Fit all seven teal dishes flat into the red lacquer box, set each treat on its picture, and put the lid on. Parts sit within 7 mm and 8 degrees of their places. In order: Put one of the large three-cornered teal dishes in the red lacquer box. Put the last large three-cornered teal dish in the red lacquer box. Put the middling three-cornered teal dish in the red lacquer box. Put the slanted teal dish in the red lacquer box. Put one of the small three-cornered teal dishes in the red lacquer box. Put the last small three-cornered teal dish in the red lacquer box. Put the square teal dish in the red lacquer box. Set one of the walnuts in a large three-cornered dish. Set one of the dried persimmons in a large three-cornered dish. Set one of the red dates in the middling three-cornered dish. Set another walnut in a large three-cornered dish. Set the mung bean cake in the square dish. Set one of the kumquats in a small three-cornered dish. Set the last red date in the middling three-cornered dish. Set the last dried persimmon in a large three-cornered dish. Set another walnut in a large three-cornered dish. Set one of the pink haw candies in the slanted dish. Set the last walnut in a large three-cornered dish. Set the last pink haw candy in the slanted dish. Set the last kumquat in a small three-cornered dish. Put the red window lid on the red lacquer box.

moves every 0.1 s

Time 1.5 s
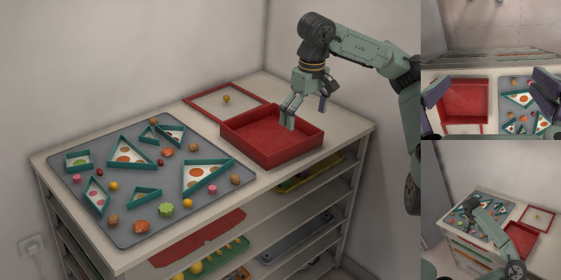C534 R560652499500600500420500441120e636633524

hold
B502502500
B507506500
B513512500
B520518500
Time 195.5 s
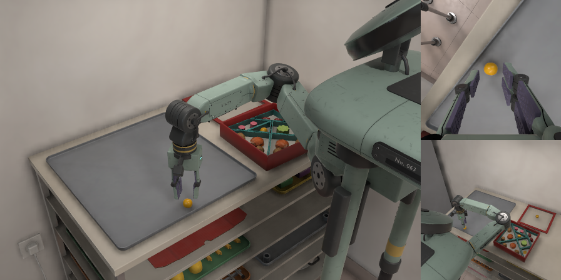C534 R481704486500600500401500515038e549649545

R500516500500488500500
R500514500
R500510500500499500500
R500506500500500500484
R500502500
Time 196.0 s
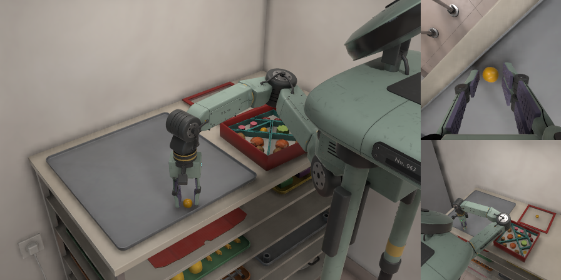C534 R481710486500600500400500504038e549653545

hold
hold
hold
hold
hold
hold
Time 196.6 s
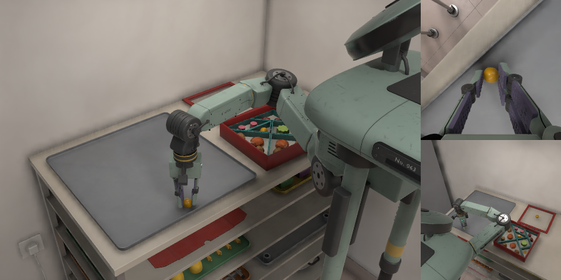C534 R481710486500600500400500505024e549653546

R502494501
R505487504
R511482510499502501500
R519481517499503501500
R528482525499504501500
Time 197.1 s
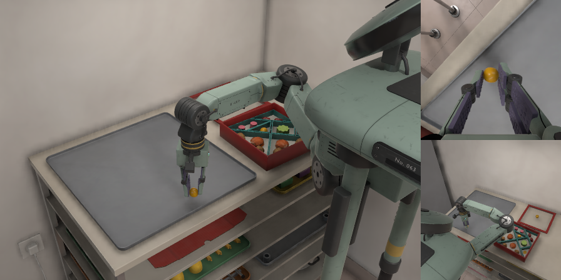C534 R487702491499600499400499507024e556650547

R536482532499506501500e554501508
R543484538499507501500e564507506
R546487540499507501500
R548489542499508502500
R549491543499509502500e577497485
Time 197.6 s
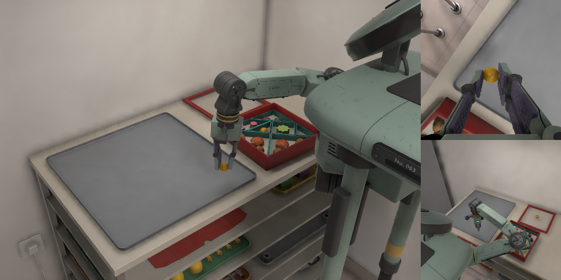C534 R510695512494600497402495521024e591654549

R549493543499508501500e574496479
R549494543500508501500e566505476
R548495543500508502500e562503470
R548496543499508502500e557499466
R549497544499508501500e550505467
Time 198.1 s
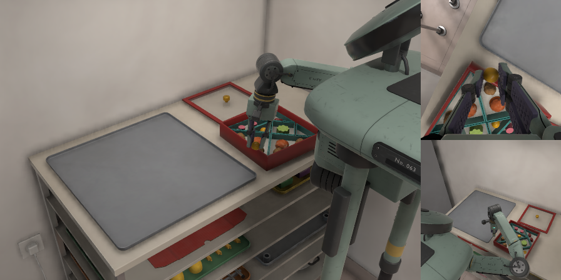C534 R536692535490599497407492535024e627654535

R550499544500508501500e543503466
R548501543500508502500e537496465
R548501543500508502500
R549502544500508502500
R548504543500508502500
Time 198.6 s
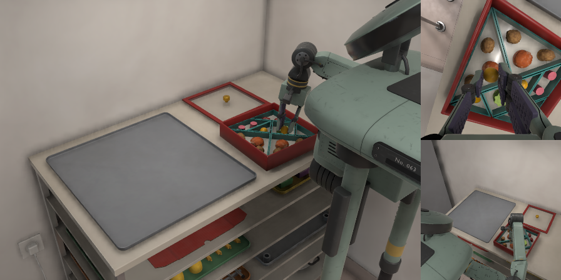C534 R562693559485599497413488549024e646657519

R544506539501507501500
R538507533501506501500
R529509526501505501500
R521510519500503500500
R512509512500502500500
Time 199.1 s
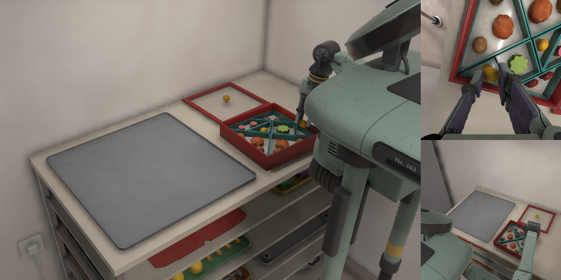C534 R578696573483598499418486556024e651662513

R505507506
R501505502
R500502501501500499500
hold
hold
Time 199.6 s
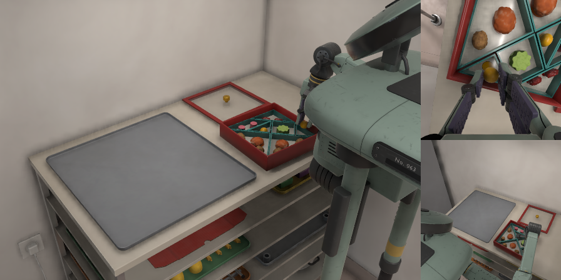C534 R579698574483599500419486556024e651663513

R500500500
R500502500500501500500
R500505500500503500500
R500506500
R500506500
R500506500
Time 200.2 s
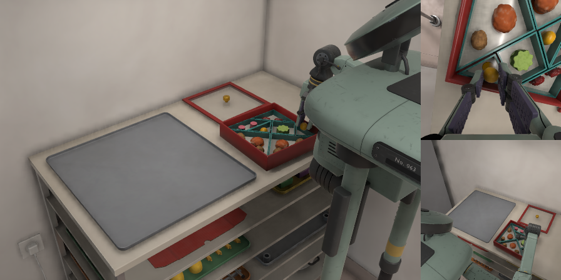C534 R579701574483599500420486559024e651664513

R500506500
R500506500
R500506500
R500505500
R500505500
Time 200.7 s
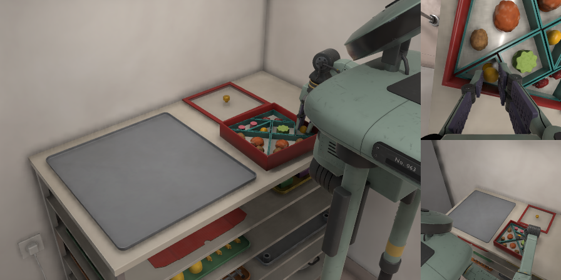C534 R579704574483599500420486559024e651666513

R500506500
R500506500
R500506500
R500505500
R500503500
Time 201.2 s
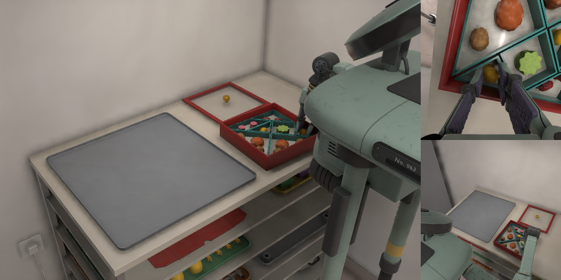C534 R579707574483599500420486559024e652668512

hold
hold
R500501500500500500505
hold
hold
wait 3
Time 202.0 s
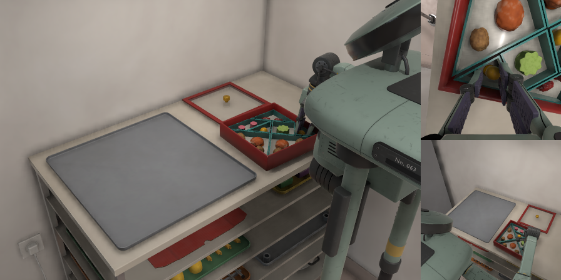C534 R579707574483599500420486558029e652668512

hold
hold
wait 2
R500493501
R498484502500500500519
R495476506500499499500
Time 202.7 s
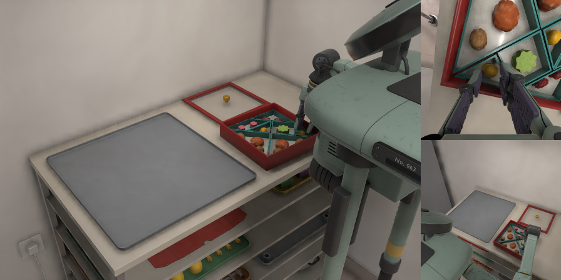C534 R578703575483599500420486558031e651666513

R490472511500498497500
R482472520500497494500e476469527
R475476528500496493500e467458531
R472484531500495492500e463463531
R474493529501495493500e463477529
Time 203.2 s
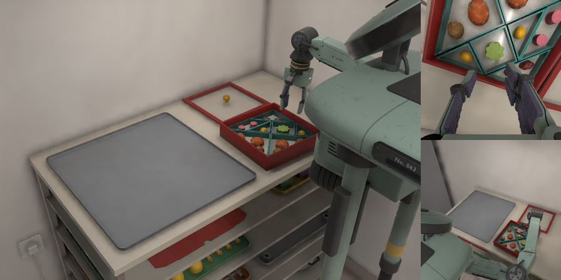C534 R568691586493600499416494553048e637650526

R479502524501496494500
R484505519501497496500
R490506511501498497500
R496506505
R499504502
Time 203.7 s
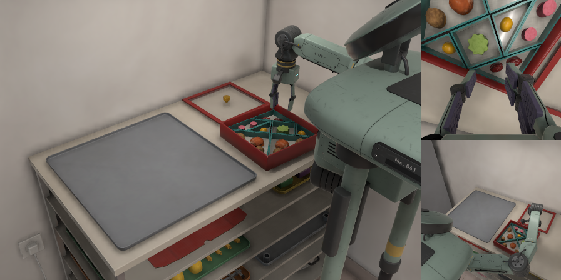C534 R561693594500600500413500549048e626647534

hold
hold
hold
R496501504500497500500
R492501509500494500500
R486502516500491500500
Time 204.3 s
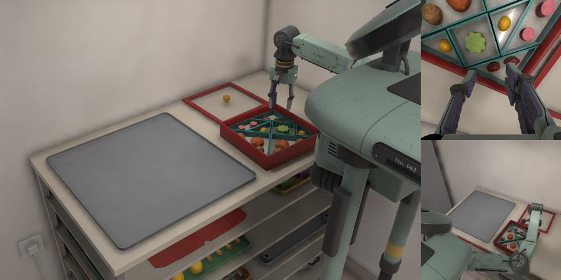C534 R560693596500600500412500547048e624648536

R483502520500489500500
R482502521500488500500
R484502519500489500500
R488502514501492500500
R493501508501496500500
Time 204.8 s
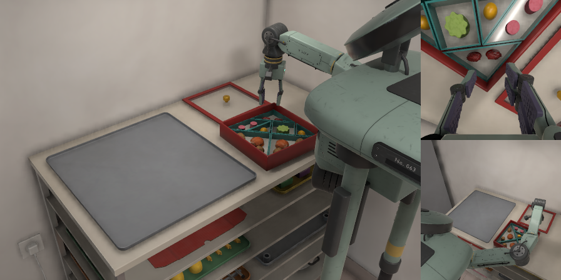C534 R551695606500600499404500528048e612649542

hold
hold
R500500500
hold
R499499501
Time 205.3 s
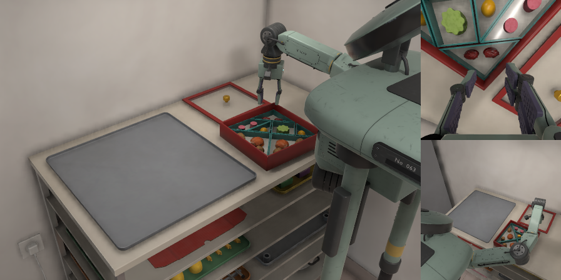C534 R550694607500600500404500527048e612649542

R495496501500499500500
R488493502500498500500
R479492504500496500500
R472493506500495500500
R463495507500494500500
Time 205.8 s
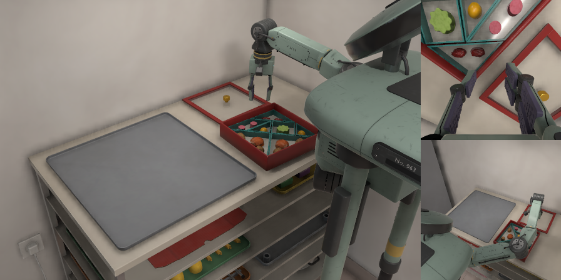C534 R540691609500600499402500521048e604648545

R457496508501494500500
R458499508501494500500
R463501507500494500500
R471504505500495500500
R478505504501497500500
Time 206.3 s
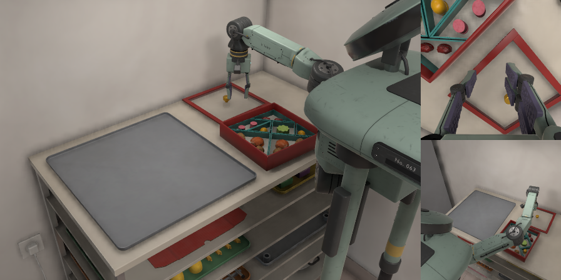C534 R521691612500600499401501511048e584647549

R487505503501498500500
R493505502
hold
hold
hold
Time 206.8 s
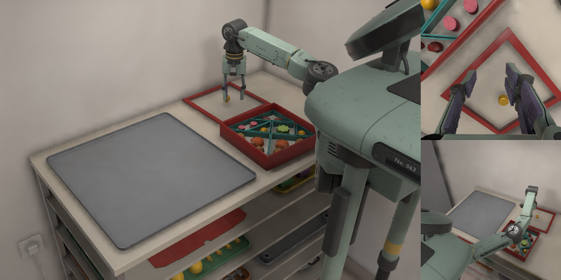C534 R518693612500600500400501509048e580648549

hold
hold
B504499500
B515494500
B530488500
B543483500
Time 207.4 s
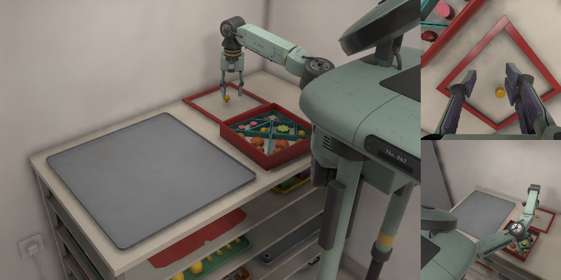C534 R516693621500600500400500509048e579648555

B549481500
B546481500
B536485500
B521491500
hold
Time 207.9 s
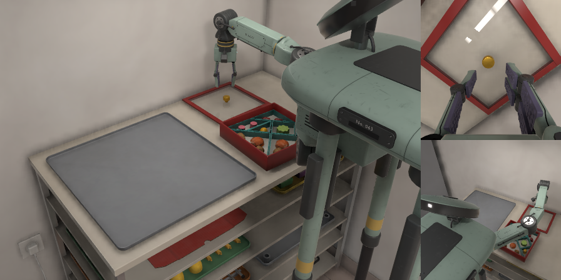C534 R510693641500600499400500509048e573648577

hold
hold
hold
hold
hold
hold
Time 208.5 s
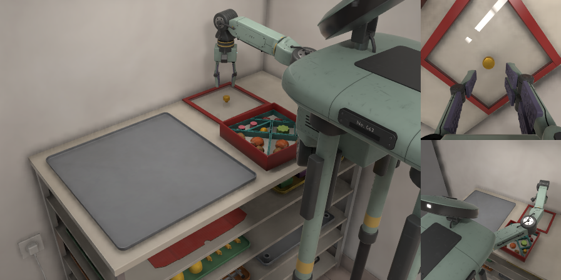C534 R511693640500600500400500509048e573648577

R501504498
R502508497
R502516497
R501521497
R501519498
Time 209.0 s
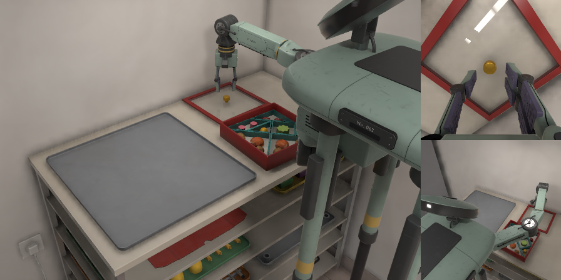C534 R511699639500600500400500509048e576651577

R501511499
hold
R500502500
hold
hold
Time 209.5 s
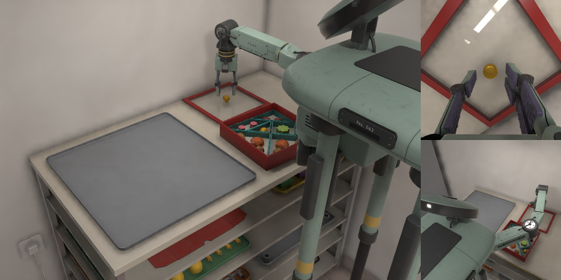C534 R511702639500600500400500509048e577653578

hold
hold
hold
R501500500
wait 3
R500505500
R501511500500501500500
R501514500
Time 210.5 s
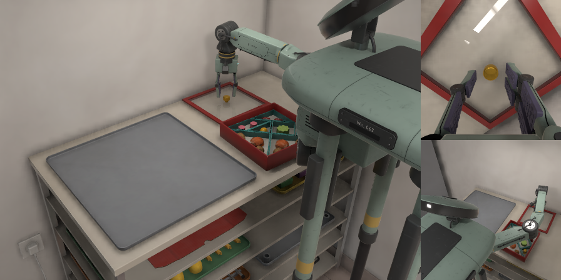C534 R512704639500600500400500510048e577654578

R500513500
R500509500
R500505500
hold
R500500500
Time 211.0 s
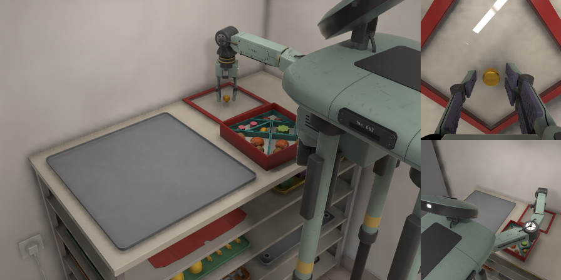C534 R512709639500600500401500510048e578656578

R500500500500500500468
hold
hold
hold
hold
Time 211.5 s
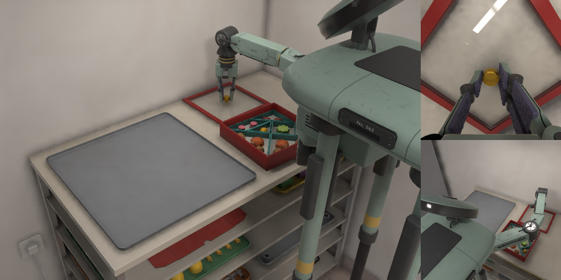C534 R512709639500600500401500510027e578656578

hold
hold
hold
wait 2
R500493500
R500485500
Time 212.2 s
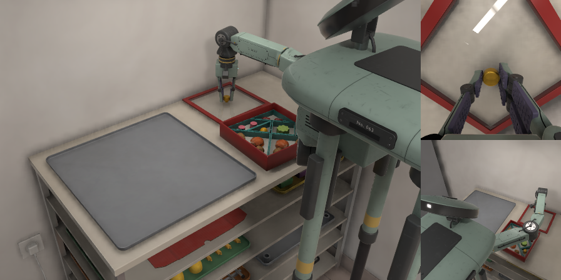C534 R512708639500600500401500510026e578656578

R501473497
R504465492
R511460482
R517459470500501500500
R522466460
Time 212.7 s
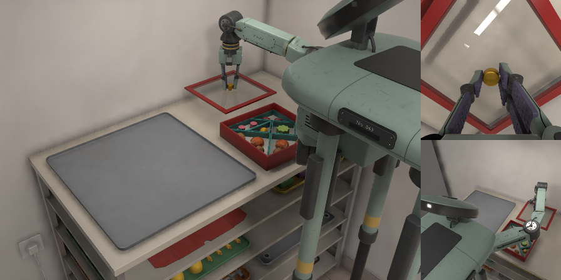C534 R515692633500600500401500511026e585646575

R525475454499501500500
R528483450499501500500
R529488448499501500500
R529493447499501500500
R529497447498501500500
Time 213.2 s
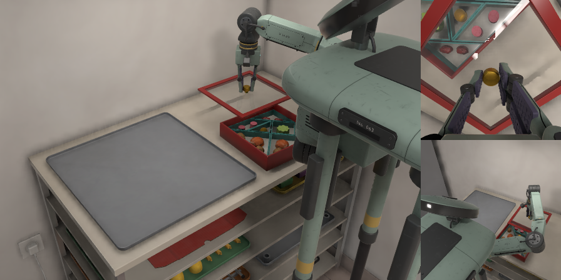C534 R529682608500600502401500513026e610641565

R529502446498501500500
R528505448
R527509451499501500500e535497470
R523511457499502500500e531490468
R519514464e525494473
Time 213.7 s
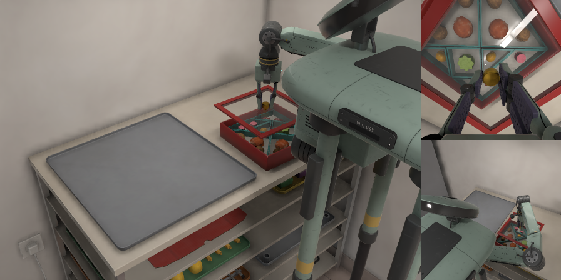C534 R546685579500600501401500515026e630640550

R514514474
R508513485
R503509493499500500500
R501504498
hold
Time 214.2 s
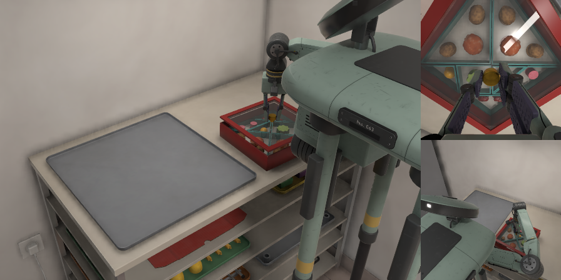C534 R550691572500600500401500516026e635642546

hold
hold
R500500500
R500502500
R500503500
R500504501
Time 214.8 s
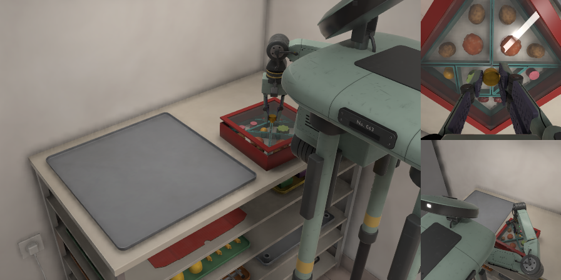C534 R550692572500600500401500516026e636643546

R500504501
R500504500
R500504500
R500504500
R500504500
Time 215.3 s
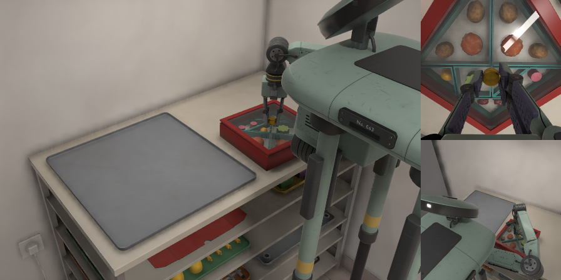C534 R550695572500600500401500516026e636644546

R500504499
R500504500
hold
hold
R500499500
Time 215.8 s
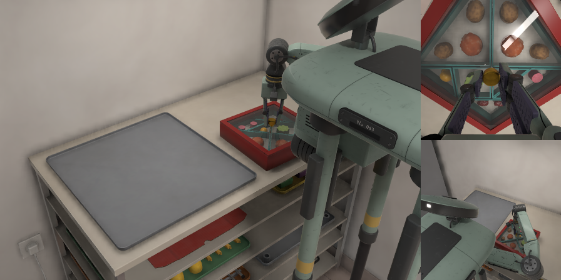C534 R550696572500600500401500516026e636645546

hold
hold
hold
R500500500500500500517
hold
hold
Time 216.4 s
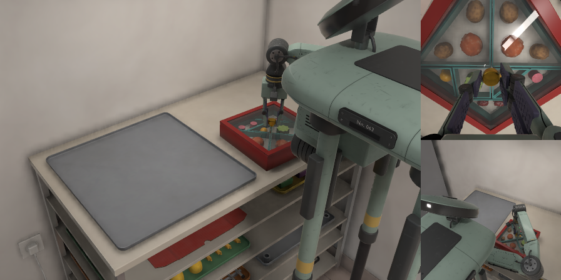C534 R550696572500600500401500516034e636645546

hold
hold
hold
R500500500500500500516
R500494499
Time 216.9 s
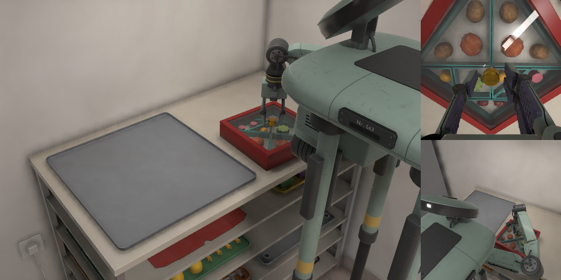C534 R550696572500600500401500516044e636645546

R501485498
R501473497
R501462496
R501455496
R501452495
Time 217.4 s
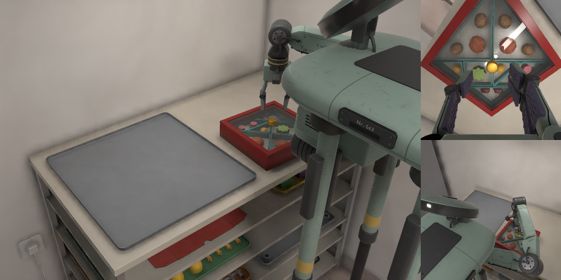C534 R550680571500600501401500516060e635638544

R501458495
R501466496e495482495
R500479497
R500488498
hold
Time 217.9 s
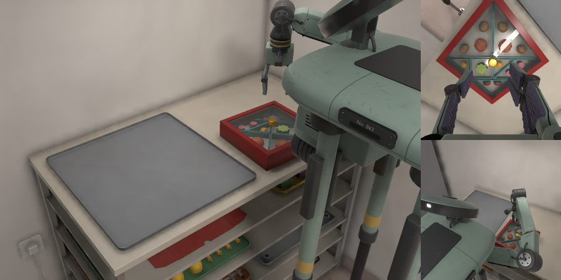C534 R551664569500600501401500516059e633631542

hold
R500500500
hold
hold
hold
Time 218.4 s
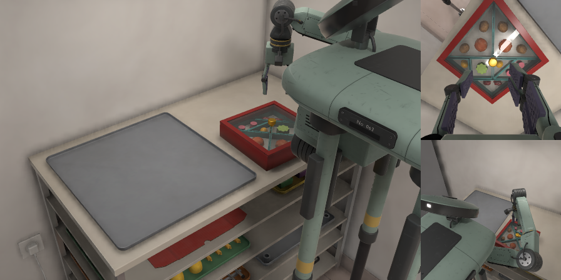C534 R551664569500600500401500516059e633630542

hold
hold
hold
hold
hold
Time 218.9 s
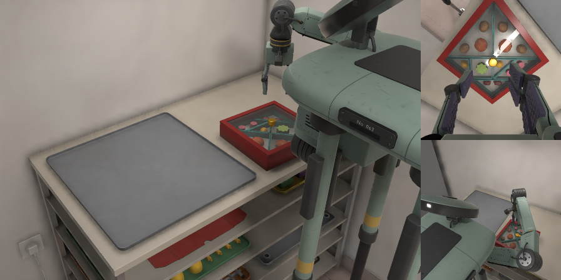C534 R551664569500600500401500516059e633630542

done
